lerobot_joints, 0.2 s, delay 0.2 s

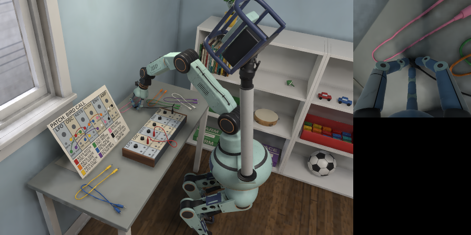R joints 34 38 81 25 41 125, 533 -321 758, 27 2 -96, -96 -8 -27, 17, tips 0 -16 146, 15 8 146, -14 8 147. Torso joints 122. Base. Camera 166 1193 1787, 6 -81 -58, -99 -12 7
{"j1.pos": 34.0, "j2.pos": 38.2, "j3.pos": 80.8, "j4.pos": 24.9, "j5.pos": 40.8, "j6.pos": 125.0, "grip.pos": 12, "thumb_x.pos": 0.0, "thumb_y.pos": -15.8, "thumb_z.pos": 146.0, "index_x.pos": 14.9, "index_y.pos": 8.3, "index_z.pos": 146.3, "middle_x.pos": -14.4, "middle_y.pos": 8.1, "middle_z.pos": 146.6, "t1.pos": 121.6, "forward.pos": 0.0, "left.pos": 0.0, "turn_left.pos": 0.0}

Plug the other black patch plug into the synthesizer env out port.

{"j1.pos": 33.8, "j2.pos": 38.7, "j3.pos": 80.1, "j4.pos": 24.5, "j5.pos": 41.0, "j6.pos": 125.5, "grip.pos": 13, "thumb_x.pos": 0.0, "thumb_y.pos": -16.7, "thumb_z.pos": 146.6, "index_x.pos": 15.0, "index_y.pos": 8.3, "index_z.pos": 146.2, "middle_x.pos": -13.9, "middle_y.pos": 7.8, "middle_z.pos": 145.9, "t1.pos": 121.5, "forward.pos": 0.0, "left.pos": 0.0, "turn_left.pos": 0.0}
